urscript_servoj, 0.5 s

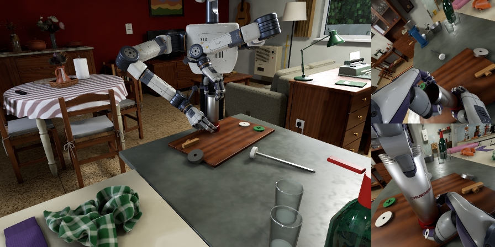R joints 82 37 -134 115 146 31 -5, 429 -8 35, -13 73 -67, 99 17 0, 57, tips 15 11 124, 24 83 125, 6 83 125, -10 43 56, -22 41 51. L joints 103 4 -107 111 80 -104 154, 429 -3 189, 0 -1 -100, -66 -75 1, 50, tips 15 -14 124, 24 -78 125, 6 -80 125, -10 -40 66, -21 -39 60. Torso joints 717. Base. Camera 1582 -23 519, -92 -9 -37, -8 100 -4
servoj([1.4313, 0.6520, -2.3385, 2.0089, 2.5553, 0.5444, -0.0834]) # right
rq_move(104) # right
set_thumb([0.015, 0.011, 0.124]) # right
set_index([0.024, 0.083, 0.125]) # right
set_middle([0.006, 0.083, 0.125]) # right
set_ring([-0.010, 0.043, 0.056]) # right
set_little([-0.022, 0.041, 0.051]) # right
servoj([1.7939, 0.0712, -1.8603, 1.9427, 1.3972, -1.8095, 2.6878]) # left
rq_move(123) # left
set_thumb([0.015, -0.014, 0.124]) # left
set_index([0.024, -0.078, 0.125]) # left
set_middle([0.006, -0.080, 0.125]) # left
set_ring([-0.010, -0.040, 0.066]) # left
set_little([-0.021, -0.039, 0.060]) # left
set_torso([0.717])
set_base([0.000, 0.000, 0.0000])

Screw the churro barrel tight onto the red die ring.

servoj([1.4300, 0.6506, -2.3379, 2.0085, 2.5550, 0.5474, -0.0841]) # right
rq_move(144) # right
set_thumb([0.018, 0.054, 0.112]) # right
set_index([0.022, 0.059, 0.121]) # right
set_middle([0.006, 0.061, 0.120]) # right
set_ring([-0.010, 0.042, 0.056]) # right
set_little([-0.021, 0.041, 0.052]) # right
servoj([1.8238, 0.1402, -1.8879, 2.0694, 1.2382, -1.6943, 2.4448]) # left
rq_move(171) # left
set_thumb([0.016, -0.038, 0.120]) # left
set_index([0.023, -0.067, 0.124]) # left
set_middle([0.006, -0.067, 0.122]) # left
set_ring([-0.010, -0.040, 0.063]) # left
set_little([-0.021, -0.039, 0.057]) # left
set_base([0.000, 0.000, 0.0002])
